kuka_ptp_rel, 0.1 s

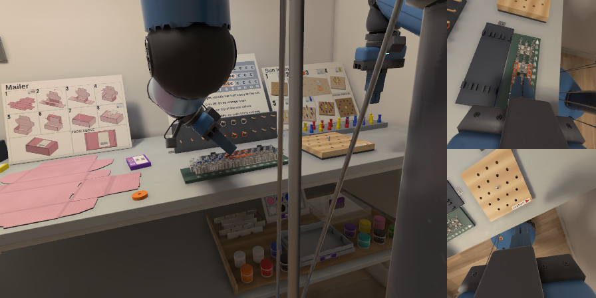R joints -5 -2 119 -1 -109 5, 435 -187 163, 14 0 -99, 0 -100 0, 2. L joints 21 -7 95 42 -90 -93, 418 186 62, 21 -63 -74, -95 -32 0, 5. Torso joints 755. Base. Camera -223 172 250, 96 5 -28, 2 -100 -8

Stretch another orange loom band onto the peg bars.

R: GRIP(5.8)
L: PTP_REL {A1 -0.01, A2 0.00, A3 0.57, A4 0.01, A5 -0.43, A6 0.39}
L: GRIP(7.7)
